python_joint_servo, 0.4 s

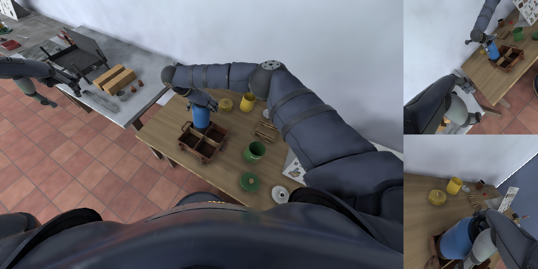R joints 84 0 -102 65 74 -111 155, 551 -41 202, 0 -2 -100, 0 -100 2, 96, tips 15 -18 120, 21 114 119, 3 112 122, -12 113 119, -28 106 101. L joints 54 85 -36 104 110 -77 -31, 456 390 402, 0 0 -100, -64 77 0, 53, tips 15 -13 125, 24 -80 126, 7 -81 126, -10 -40 66, -22 -39 59. Torso joints 746. Base. Head -5 60. Camera 117 -6 703, 50 -4 -87, -9 -100 0
right.servo_j([1.462, -0.008, -1.786, 1.142, 1.294, -1.938, 2.712])
right.gripper.move(0.096)
right.move_thumb(0.015, -0.018, 0.120)
right.move_index(0.021, 0.114, 0.119)
right.move_middle(0.003, 0.112, 0.122)
right.move_ring(-0.012, 0.113, 0.119)
right.move_little(-0.028, 0.106, 0.101)
left.servo_j([0.944, 1.476, -0.624, 1.819, 1.923, -1.335, -0.538])
left.gripper.move(0.053)
left.move_thumb(0.015, -0.013, 0.125)
left.move_index(0.024, -0.080, 0.126)
left.move_middle(0.007, -0.081, 0.126)
left.move_ring(-0.010, -0.040, 0.066)
left.move_little(-0.022, -0.039, 0.059)
torso.move(0.746)
base.move(0.000, 0.000, 0.000)
head.move(-0.085, 1.047)

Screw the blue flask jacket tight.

right.servo_j([1.599, 0.162, -1.867, 1.565, 1.116, -1.714, 2.311])
right.move_index(0.021, 0.113, 0.120)
right.move_middle(0.004, 0.112, 0.122)
right.move_ring(-0.012, 0.113, 0.118)
right.move_little(-0.028, 0.110, 0.098)
left.servo_j([0.945, 1.479, -0.634, 1.819, 1.924, -1.327, -0.542])
left.move_index(0.024, -0.081, 0.126)
left.move_little(-0.022, -0.039, 0.060)
torso.move(0.748)
